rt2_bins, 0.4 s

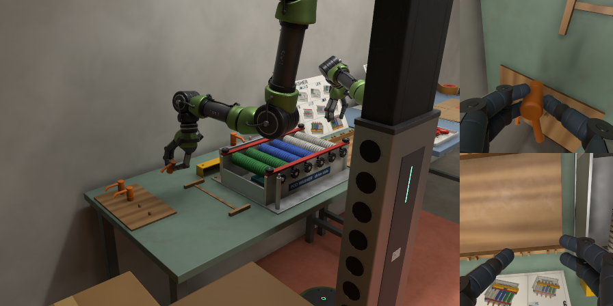R 363 -399 164, 0 0 -100, 0 100 0, 53, tips 0 -35 145, 12 35 147, -12 35 147. L 492 353 117, 43 25 -87, -88 -10 -46, 13, tips 0 14 143, 12 -16 145, -12 -16 146. Base. Camera -658 1058 719, 71 -59 -39, -64 -76 0

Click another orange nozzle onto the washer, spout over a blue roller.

0 128 128 128 128 128 128 147 128 128 128 128 128 128 128 128 128 129 45 162 61 119 183 255 128 128 128 128 128 128 128 128 128 128 128 128
